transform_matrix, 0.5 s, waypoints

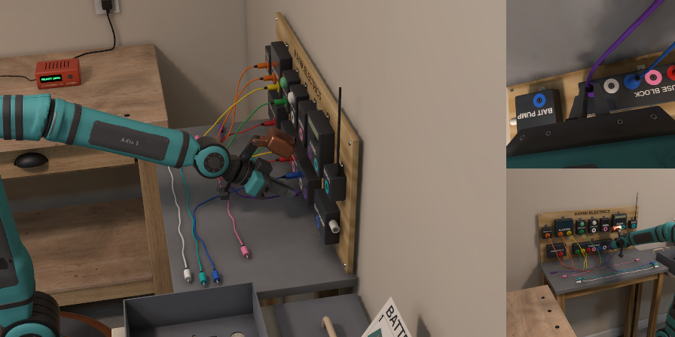R 704 158 70, 82 17 -55, -21 98 0, 13. Camera 698 -1391 1088, -4 85 -52, 100 3 -3
matrix: -0.536 -0.207 0.818 0.704 -0.114 0.978 0.172 0.158 -0.836 -0.001 -0.548 0.070; gripper: 0.013

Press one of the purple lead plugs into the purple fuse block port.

matrix: -0.523 -0.206 0.827 0.723 -0.112 0.979 0.173 0.162 -0.845 -0.002 -0.535 0.068; gripper: 0.000
